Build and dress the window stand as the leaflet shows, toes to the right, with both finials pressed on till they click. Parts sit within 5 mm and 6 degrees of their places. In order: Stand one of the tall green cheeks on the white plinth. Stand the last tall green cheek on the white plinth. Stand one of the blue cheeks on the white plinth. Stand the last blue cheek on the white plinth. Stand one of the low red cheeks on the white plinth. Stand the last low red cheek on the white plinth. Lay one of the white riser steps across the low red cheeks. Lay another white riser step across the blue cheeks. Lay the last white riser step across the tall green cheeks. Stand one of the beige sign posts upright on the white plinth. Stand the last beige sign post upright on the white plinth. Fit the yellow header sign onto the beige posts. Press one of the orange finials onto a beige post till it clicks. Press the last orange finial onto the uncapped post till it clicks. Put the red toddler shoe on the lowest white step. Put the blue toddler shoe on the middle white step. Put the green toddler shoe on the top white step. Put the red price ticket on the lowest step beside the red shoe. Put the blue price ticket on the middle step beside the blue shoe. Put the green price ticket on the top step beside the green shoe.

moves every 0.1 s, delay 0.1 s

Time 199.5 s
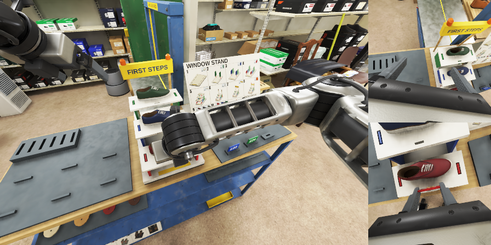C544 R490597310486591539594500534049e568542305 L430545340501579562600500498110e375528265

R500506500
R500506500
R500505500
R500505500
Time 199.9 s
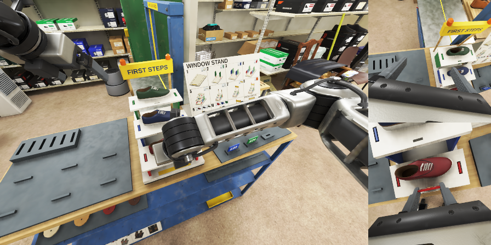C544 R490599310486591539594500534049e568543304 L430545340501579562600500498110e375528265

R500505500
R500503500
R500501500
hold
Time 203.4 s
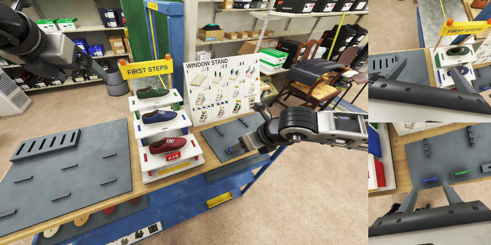C544 R551605324484590539592500539064e619540266 L430545340501579562600500498110e375528265

R496527512500501500500
R496523511
R497515507
R499507503500500500460
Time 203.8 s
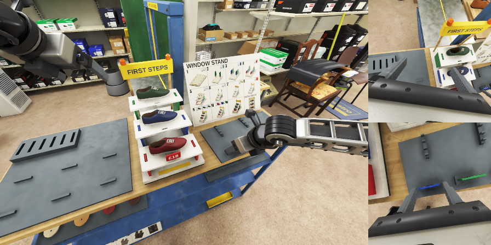C544 R549615329484591539593500538064e616544271 L430545340501579562600500498110e375528265

R500503501500500500460
R500501500500500500460
R500500500500500500490
R500500500500500500490
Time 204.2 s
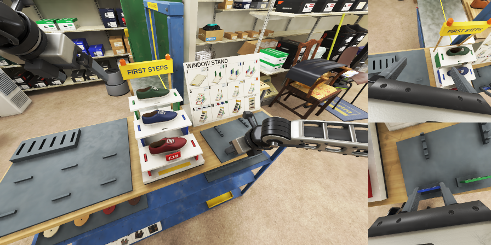C544 R549617329484591539593500538049e616544271 L430545340501579562600500498110e375528265

R500500500500500500490
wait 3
R500494500
R499488500
R493485500
R485483500
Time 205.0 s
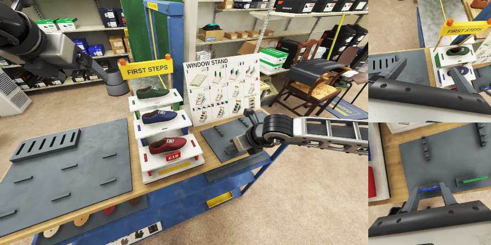C544 R548612329484591539593500538049e616543272 L430545340501579562600500498110e375528265

R471477501e486491521
R459471501500501500500
R451467500500502499500
R447467500
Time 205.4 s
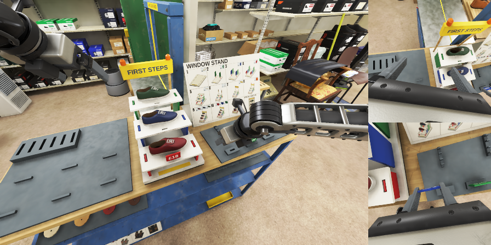C544 R531600329485591540593499536049e606539284 L430546340501579562600500498110e375528265

R446469502500502500500e456487536 Le500501500
R445473503500502501500e453487533
R442479504e448490529
R440484506500501501500e444492525
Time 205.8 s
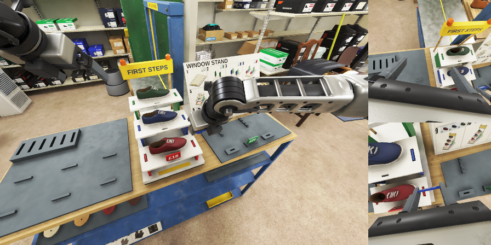C544 R506588331486591540594500534049e585534299 L430546340501579562600500498110e375528265

R442487508
R447490508
R461495505
R475500503
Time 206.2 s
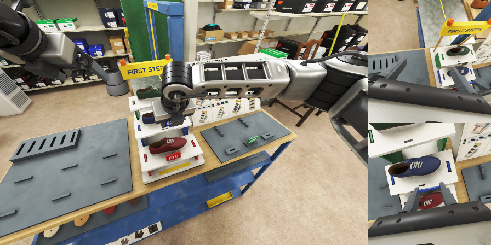C544 R484584334486591540594500533049e564532305 L430546340501579562600500498110e375528265

R488504502
R497507501
R500506501
R501503501
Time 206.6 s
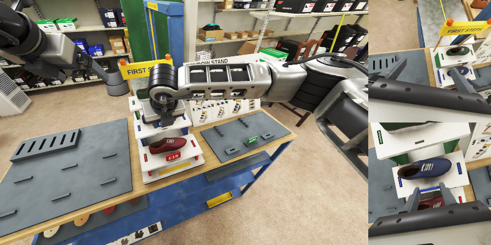C544 R481586335485590540594500534049e560534306 L430546340501579562600500498110e375528265

R501501500
hold
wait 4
R501500500
hold
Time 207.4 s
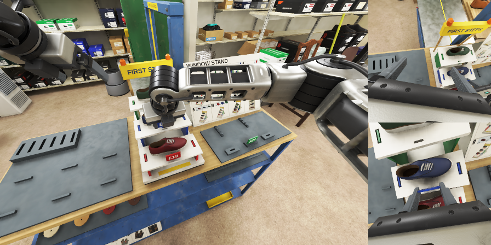C544 R481587335486590540594500534049e561534306 L430546340501579562600500498110e375528265

R501501499
R500504499
R500506500
R500506500
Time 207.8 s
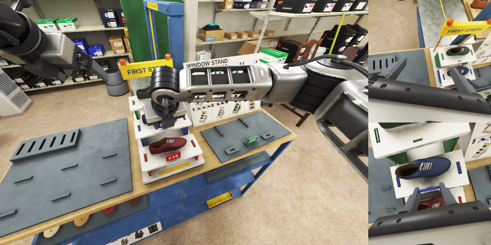C544 R481588334486590540594500534049e561535306 L430546340501579562600500498110e375528265

R500505500
R500504500
hold
hold
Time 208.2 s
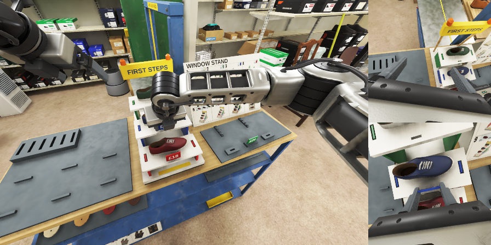C544 R481590334486590540594500534049e561535306 L430546340501579562600500498110e375528265

R500500500500500500511
hold
hold
hold
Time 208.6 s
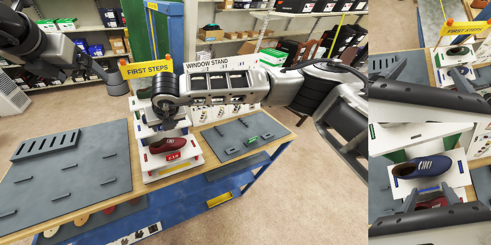C544 R481590334486590540594500534060e561535306 L430546340501579562600500498110e375528265

R500499500
R501494497
R502487494
R505485494
R509488495500500500504
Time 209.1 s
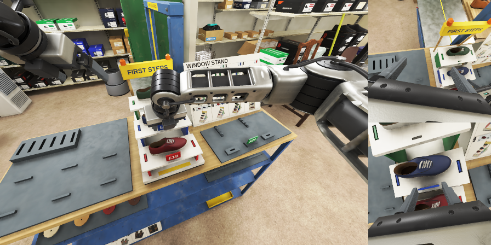C544 R482586333485590540594500534060e562533306 L430546340501579562600500498110e375528265

R521495496
R535502498
R548507500500499499500
R556510501e553503483
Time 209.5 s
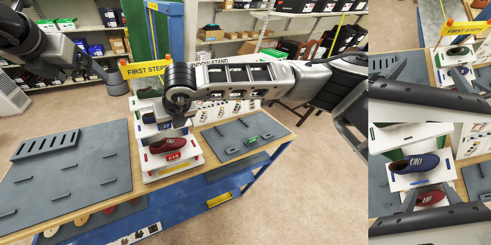C544 R494585331485590540594500534064e577533303 L430546340501579562600500498110e375528265

R559511501499499500500e556502476 Le501499501
R560512501499498500500e555504470
R559512501e551505466
R557511501500499499500
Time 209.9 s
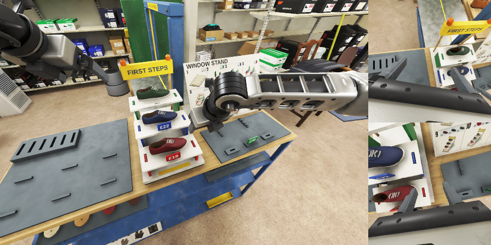C544 R520589332485591539593500536064e601535289 L430546340501579562600500498110e375528265

R554511501
R552511501500499500500
R553511501
R557512501
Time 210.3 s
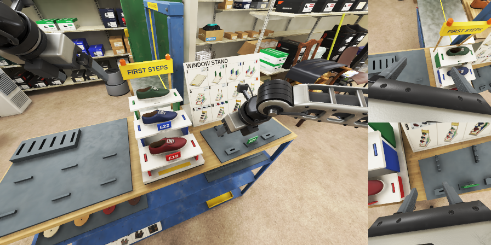C544 R544594332484590540593500538064e616537272 L430545340501579562600500498110e375528265

R558512502
R556512502e517499463
R545511502e511497473
R532510502
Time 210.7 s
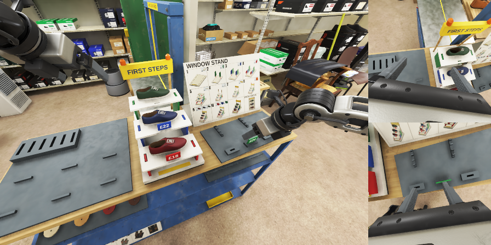C544 R569600332484591539593500537064e624537256 L430546340501579562600500498110e375528265

R517509503
R506508503
R500505502
hold
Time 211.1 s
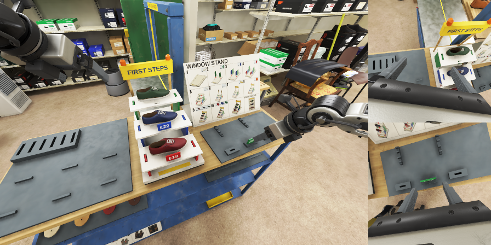C544 R575604333484591539593500538064e624538254 L430546340501579562600500498110e375528265

hold
R497509504
R494519508499499500500
R494525511
